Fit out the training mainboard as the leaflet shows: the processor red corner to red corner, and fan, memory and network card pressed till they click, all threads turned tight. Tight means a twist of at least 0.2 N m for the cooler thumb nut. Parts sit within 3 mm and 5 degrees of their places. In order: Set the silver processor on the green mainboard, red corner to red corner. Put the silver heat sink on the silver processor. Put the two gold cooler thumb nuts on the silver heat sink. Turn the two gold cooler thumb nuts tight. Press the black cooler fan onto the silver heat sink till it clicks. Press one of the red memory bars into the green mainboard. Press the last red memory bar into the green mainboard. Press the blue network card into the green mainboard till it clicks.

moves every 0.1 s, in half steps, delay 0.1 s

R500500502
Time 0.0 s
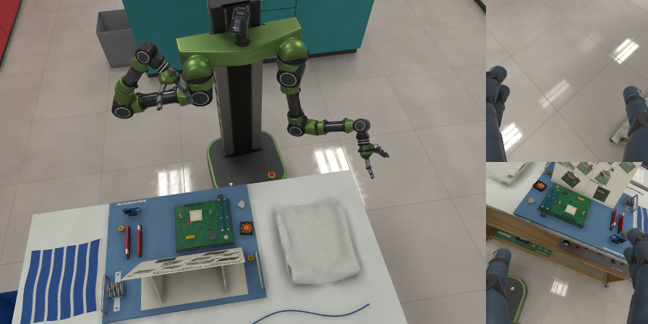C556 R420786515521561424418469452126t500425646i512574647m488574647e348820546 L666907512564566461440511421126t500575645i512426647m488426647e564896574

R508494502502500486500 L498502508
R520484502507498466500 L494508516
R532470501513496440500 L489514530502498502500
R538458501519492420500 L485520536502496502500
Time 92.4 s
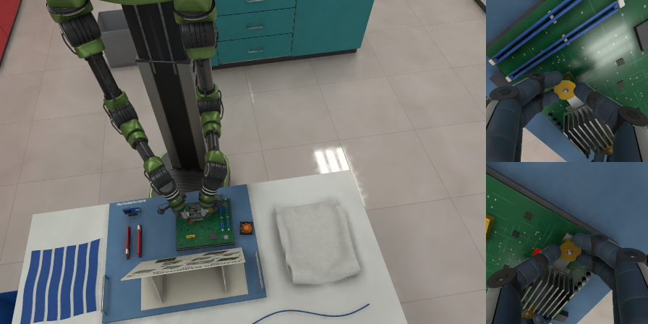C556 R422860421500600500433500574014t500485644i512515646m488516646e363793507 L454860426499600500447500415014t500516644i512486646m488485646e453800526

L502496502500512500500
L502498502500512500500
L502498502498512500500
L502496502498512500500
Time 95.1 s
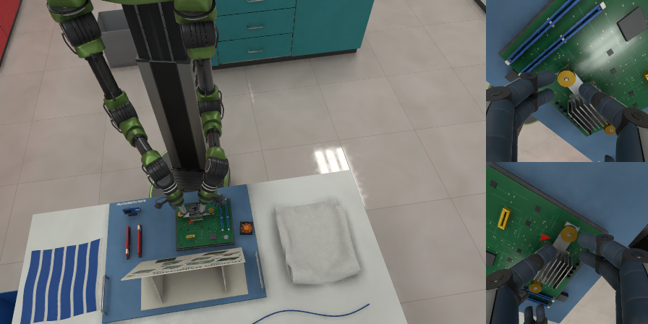C556 R422846422500600500433500574026t500478645i512521646m488521647e363793507 L455851426499600500441500420027t500522645i512479646m488478646e453800525

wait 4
L498498502
hold
L496498500
hold
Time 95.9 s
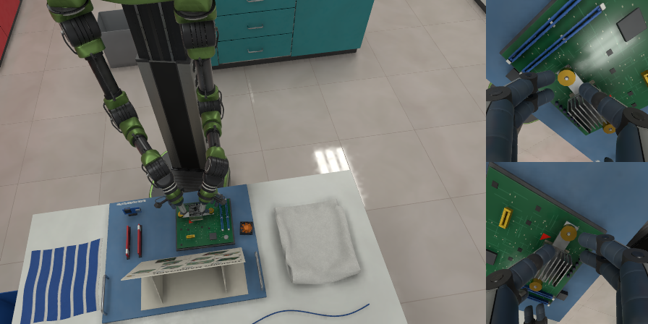C556 R422846421500600500433500574027t500478646i512521646m488522647e363793507 L455851425499600500441500419027t500522645i512479646m488478646e453800525

hold
hold
R466496487494488504500 L500482502t500505500i500495500m500495500
R431494471488476508500 L506468500t500514500i500486500m500487500
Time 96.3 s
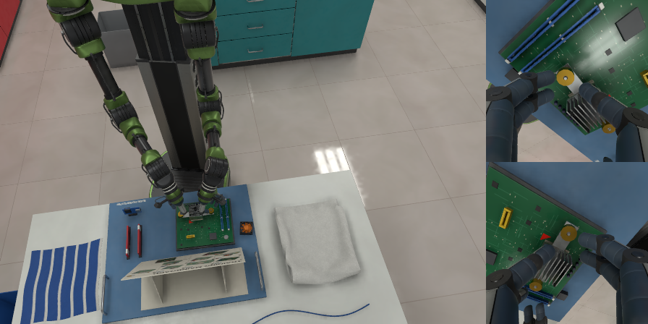C556 R421846421499600499432500574027t500478646i512521646m488522647e363793507 L455850425499600501441500419029t500524645i512478646m488477646e453800525

R387492452476454514500 L534450487498488498500t500521500i500479500m500479500
R363490441468436519500 L569450471498472494500t500519500i500480500m500480500
R349490435462422523500 L609474454498450492500i500487500m500487500
R347490433457414527500 L631508442496436490500
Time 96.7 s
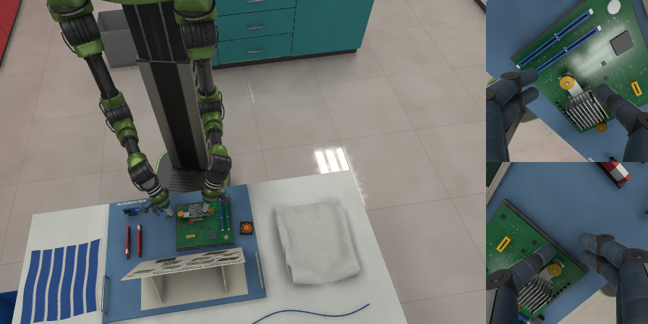C556 R400845411493598482412502548027t500478646i512521646m488522647e355795509 L464843421502600500452500412072t500545645i512456647m488456647e455800521

R345492431457414527500 L643542439496430490500
R349490433457418527500 L639560441496432488500
R363492439466432521500 L611574454496446490500
R385492450474450516500 L575578469496462492500
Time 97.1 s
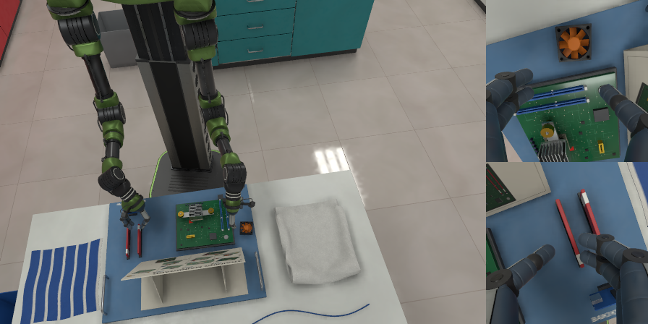C556 R375843399494589456400495503027t500478646i512521646m488522647e347796510 L488852411507600500489501401075t500547645i512454647m488454647e459799511

R425494467484470510500 L538560485
hold
L502510500498498498500
R498496500 L500502504
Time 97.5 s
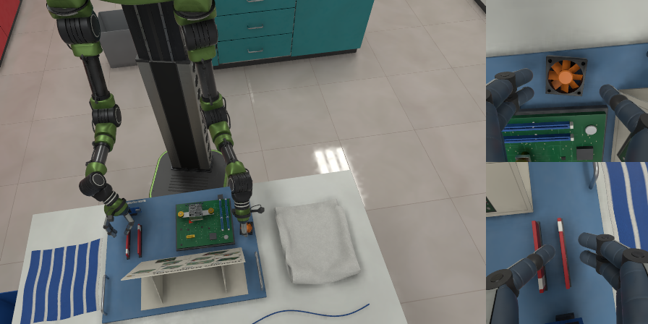C556 R366843394497586449401490490027t500478646i512521646m488522647e345795508 L493859409509600500497500400075t500547645i512454647m488454647e460798509

hold
hold
hold
Rt500501500 L498522502
Rt500505499i500498500m500497499 L500542502
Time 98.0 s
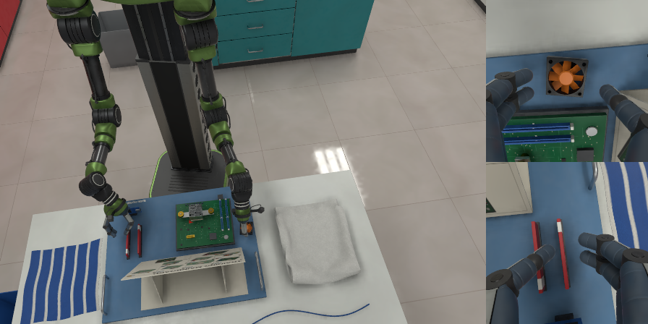C556 R366843394497586449401490490027t500478646i512521646m488522647e345795507 L493860409509600500497500400075t500547645i512454647m488454647e460798509

Rt500501500i500499501m500498500 L500552504
Rt500505498i500497499m500496499 L500544502500498500500
Rt500499500i500500501m500500501 L500526502
L498512502
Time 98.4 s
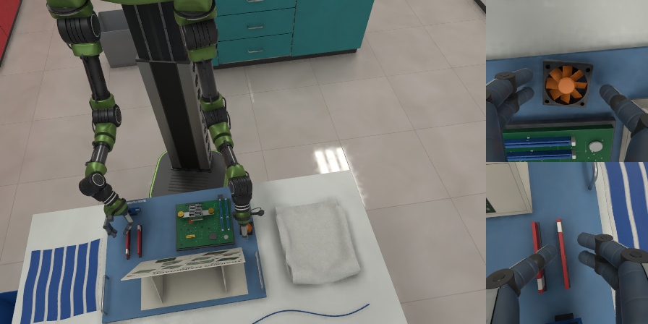C556 R366842394497586449401490490021t500481644i512519646m488519646e345795507 L493868409509600500498500400075t500547645i512454647m488454647e460798508

Ri500501500
hold
hold
hold
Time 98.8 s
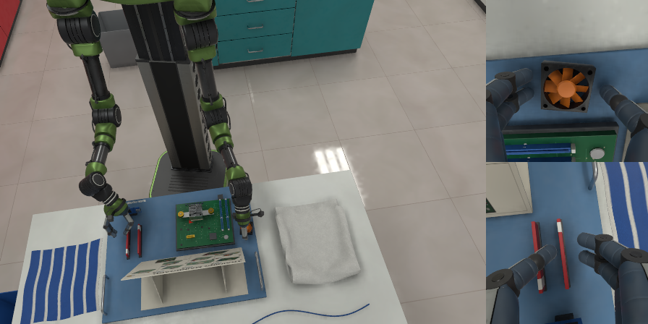C556 R366842394497586449401490490024t500480645i512520646m488520647e345795507 L493869409509600500498500400075t500547645i512454647m488454647e460798508

hold
hold
hold
Lt500496500i500503500m500503500
L500498502t500494500i500505500m500505500
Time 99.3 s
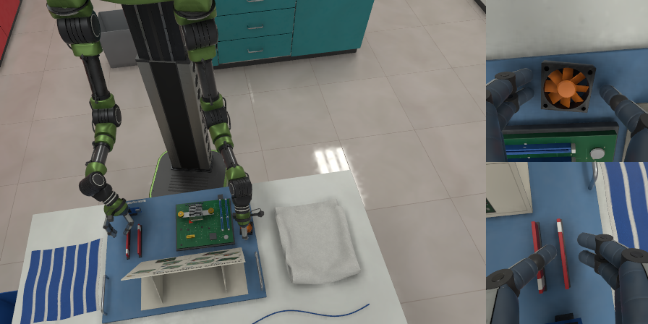C556 R366842394497586449401490490024t500480645i512520646m488520647e345795507 L493869409509600500498500400074t500546645i512454647m488454647e460798508

Li500505500m500505500
L500496502t500495500i500505500m500505500
Lt500495500i500505500m500505500
Lt500495500i500505500m500505500
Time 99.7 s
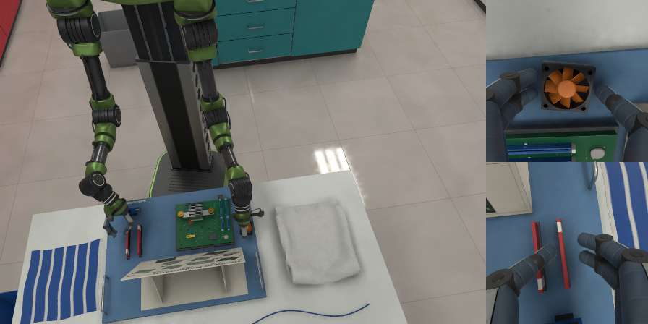C556 R366842394497586449401490490024t500480645i512520646m488520647e345795507 L493868409509600500498500400062t500539645i512461647m488460647e460798508

L500498502t500495500i500505500m500505500
Lt500495500i500505500m500505500
Lt500495500i500505500m500505500
Lt500499500i500501500m500501500
Lt500489498i500508499m500508499
Lt500477493i500517496m500517496
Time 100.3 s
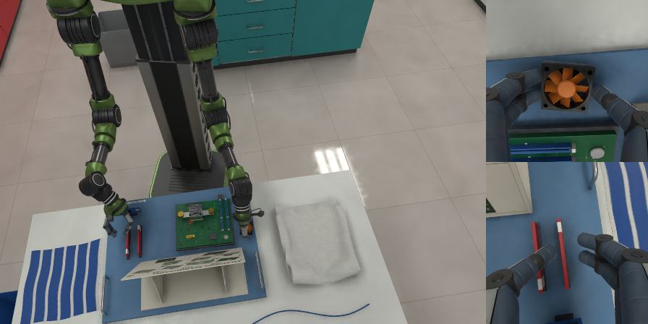C556 R366842394497586449401490490024t500480645i512520646m488520647e345795507 L493868410509600500498500400052t500534645i512465647m488465647e460798508

Lt500468488i500525493m500525493
Lt500470489
L500500502t500470490i500527493m500527493
Lt500471490
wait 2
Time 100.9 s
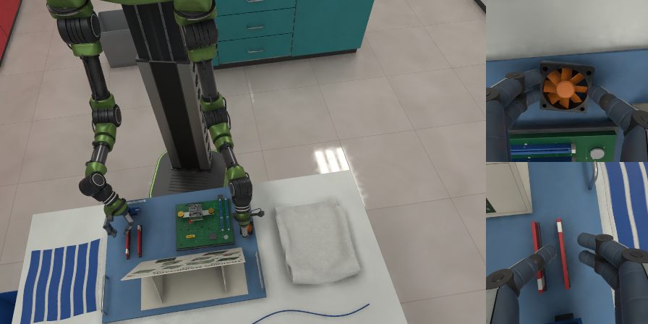C556 R366842394497586449401490490024t500480645i512520646m488520647e345795507 L493868410509600500498500400049t500532644i512465646m488465646e460798508

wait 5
L498490502
L496476502500502500500
L474446508500518500500
L448422515500538498500
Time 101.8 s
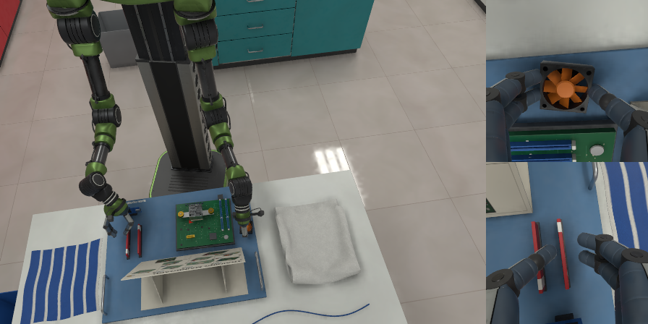C556 R366843394496586449401490490024t500480645i512520646m488520647e345795507 L492865410509600500496500400049t500532644i512465646m488465646e460798509

L413416526500564500500
L391424534500582500500
L381438536500594500500
L379448536500600500500
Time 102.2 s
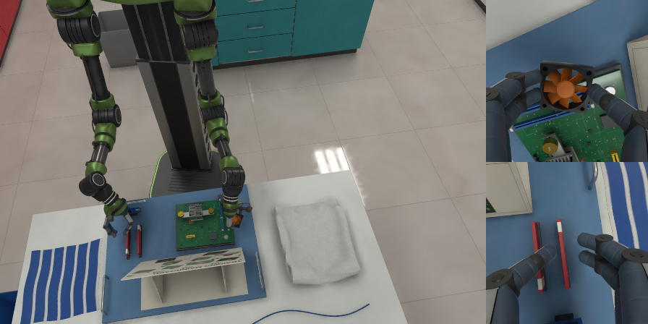C556 R366842394497586449401490490024t500480645i512520646m488520647e345795507 L476852414509600496456501410049t500532644i512465646m488465646e456800516

L381454534500600500500
L381458534502600502500
L375458536502598502500
L371462538502596502500
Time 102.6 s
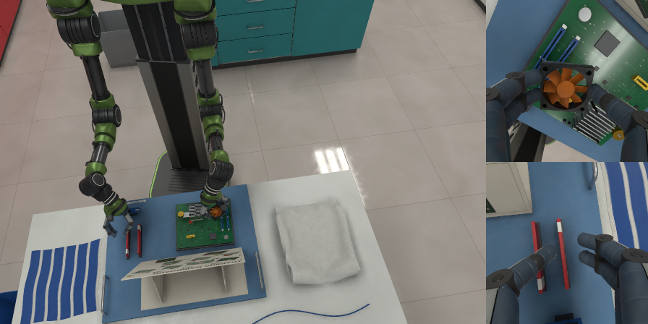C556 R366842394496586449401490490024t500480645i512520646m488520647e345795507 L456845419506599492414501449049t500532644i512465646m488465646e455800518

L383486534502580502500
L408514526502560502500
L442526517502536502500
hold
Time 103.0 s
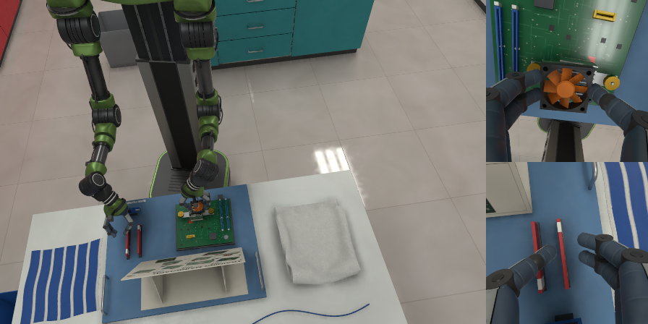C556 R366842394497586449401490490024t500480645i512520646m488520647e345795507 L439845424503600491401501486049t500532644i512465646m488465646e453800517

hold
hold
hold
hold
L498510502500500498500
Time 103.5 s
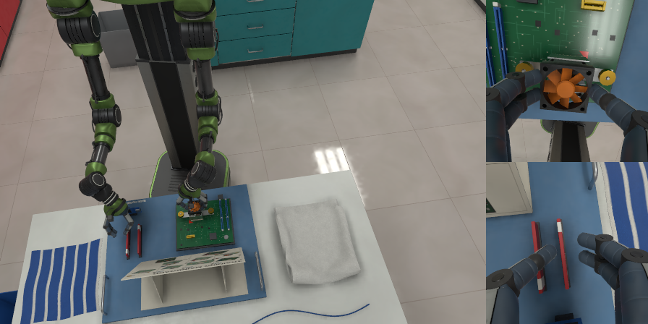C556 R366842394497586449401490490024t500480645i512520646m488520647e345795507 L438846424502600491401501489049t500532644i512465646m488465646e453800517

L498520502500498496500
L498520502
hold
hold
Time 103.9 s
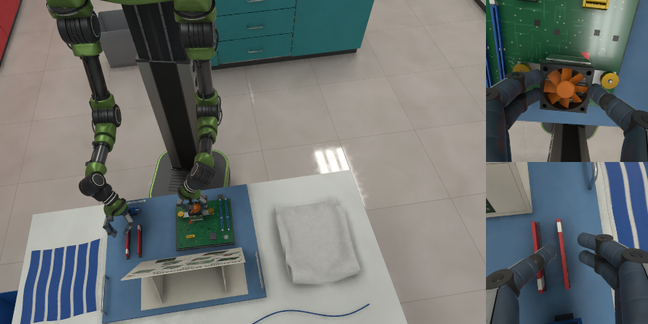C556 R366843394497586449401490490024t500480645i512520646m488520647e345795507 L437849424504600492401503488049t500532644i512465646m488465646e453800517

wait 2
L498498500500502500500
L498500500
L498506500
L500510502
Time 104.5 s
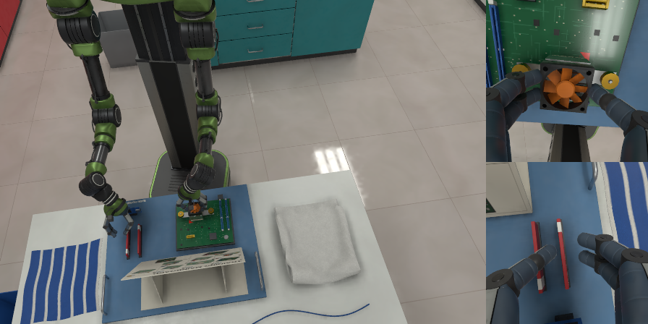C556 R366842394497586449401490490024t500480645i512520646m488520647e345795507 L437849424504600492401503488049t500532644i512465646m488465646e453800517

L500512502
L500512502
L500512502
L500512502
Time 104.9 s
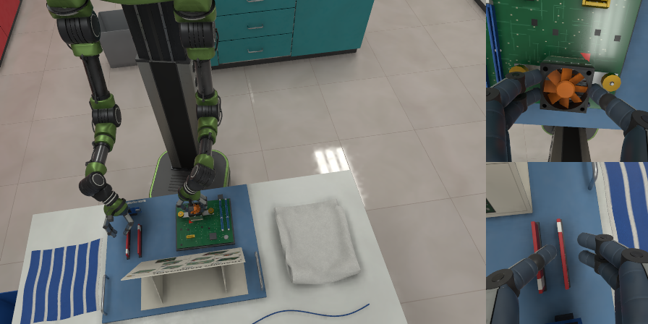C556 R366842394497586449401490490024t500480645i512520646m488520647e345795507 L437852424503600492401503489049t500532644i512465646m488465646e453800517

L500514502
R500500502 L500518502
L500522502
L500526502
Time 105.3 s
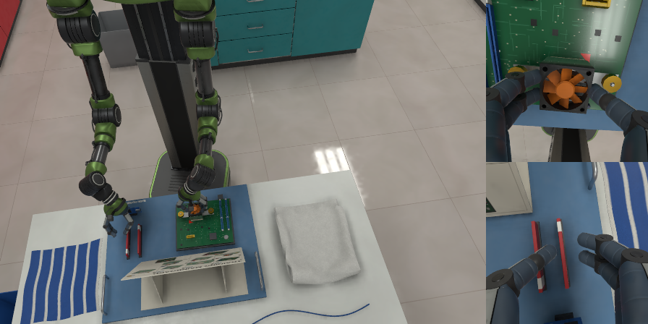C556 R366842394497586449401490490024t500480645i512520646m488520647e345795507 L437852424504600491401502489049t500531644i512465646m488465646e453800517

L500530502
L500500500500500500500
hold
hold
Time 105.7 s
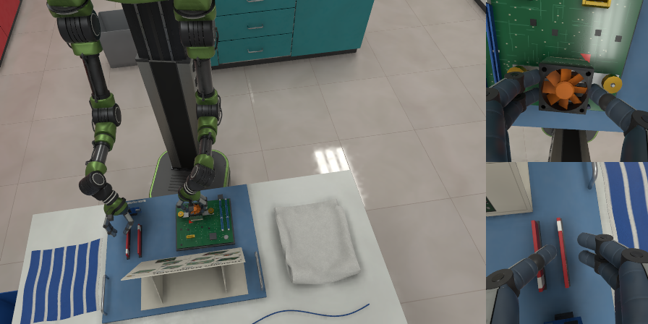C556 R365842394497586449401490490024t500480645i512520646m488520647e345795507 L437852424504600491401503489049t500531644i512465646m488465646e453800517

hold
hold
hold
L500498502502502500500
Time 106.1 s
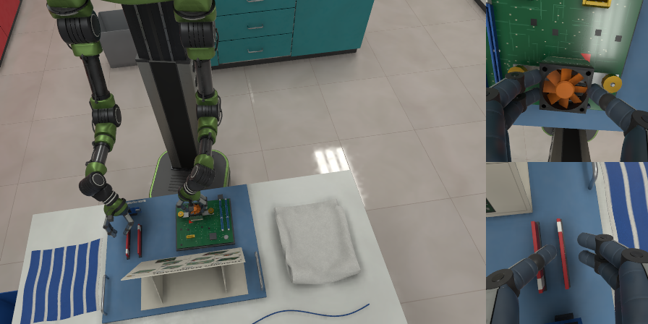C556 R366842394497586449401490490024t500480645i512520646m488520647e345795507 L437852424504600491401503489049t500531644i512465646m488465646e453800517

L500494502
hold
Lt500471490i500526494m500526494
hold
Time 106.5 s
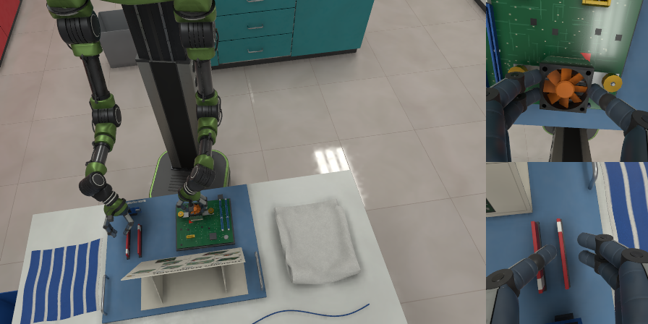C556 R366843394497586449401490490024t500480645i512520646m488520647e345795507 L437852424504600492401503489049t500531644i512465646m488465646e453800517

hold
R502520504 Lt500485497i500514498m500514498
R506544506 L500498502t500501500i500501500m500501500
R508562508 Lt500501500i500499500m500499500
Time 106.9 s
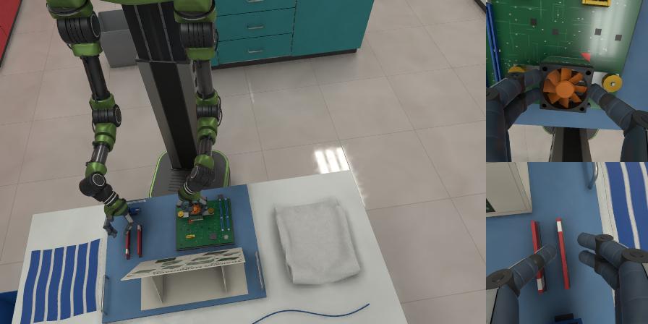C556 R366845394496586449401490490024t500480645i512520646m488520647e345795508 L437852424504600492401503489051t500532644i512464647m488464647e453800517

R506562508 L500498502t500502500i500498500m500497500
R504544506500502500500 L500496502t500503500i500497500m500497500
L500490502t500508500i500493500m500494500
R500506502 L500478502t500508501i500495500m500496500
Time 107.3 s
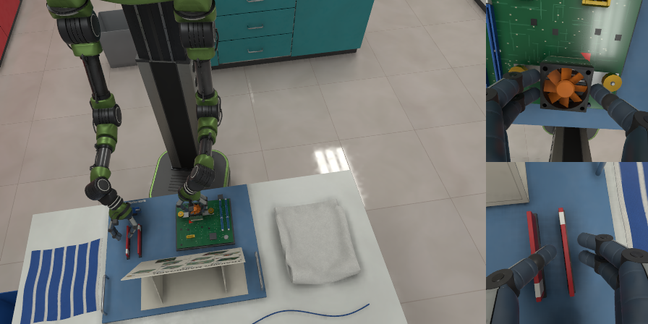C556 R367854395496586449401490491024t500480645i512520646m488520647e345795508 L437851424504600492401503489060t500537644i512460647m488460647e453800517

L504464504500494502500i500498500
L530442519504474518500
L561426535507450534500
L585432548511430548500
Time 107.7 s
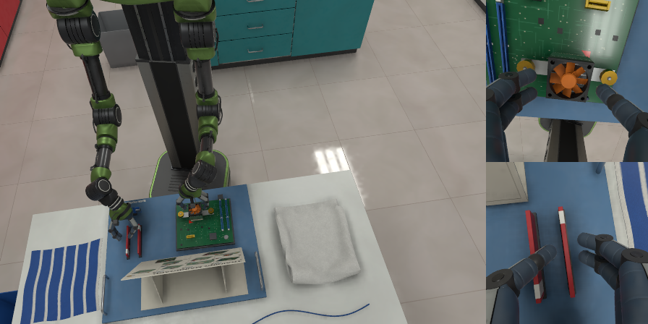C556 R367854395496586449401490491024t500480645i512520646m488520647e345795508 L441843426496600493403495477068t500543645i512458647m488458647e454800519

L595448554513420554500
L593466554513414558500
L589476552513414558500
L585480550513414558500
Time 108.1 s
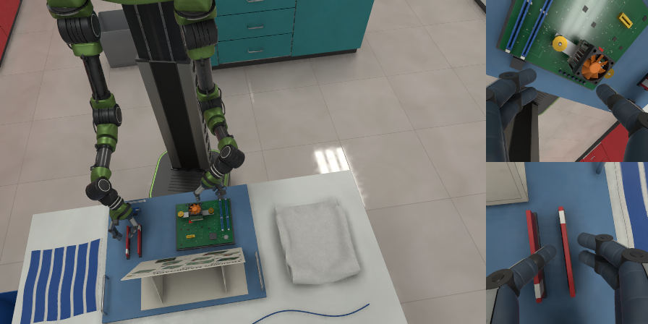C556 R367854395496586449401490491024t500480645i512520646m488520647e345795508 L456835435467594491431469435068t500543645i512458647m488458647e452800530

L583482550515414556500
L585482552515414556500
L585482554513414556500
L589482556513414556500
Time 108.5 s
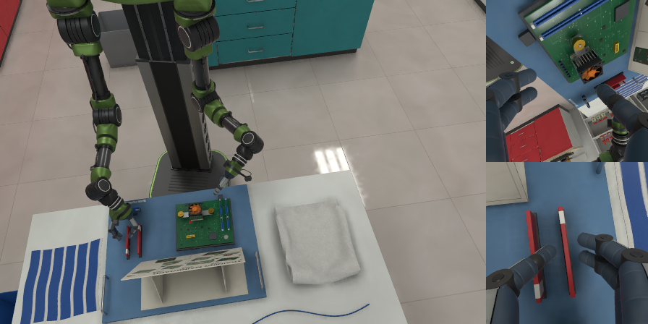C556 R367854395496586449401490491024t500480645i512520646m488520647e345795508 L470832443445580475483461410068t500543645i512458647m488458647e446800536

L593480560513416556500
L593480560511426550500
L587482556509440540500
L559488537508462524500
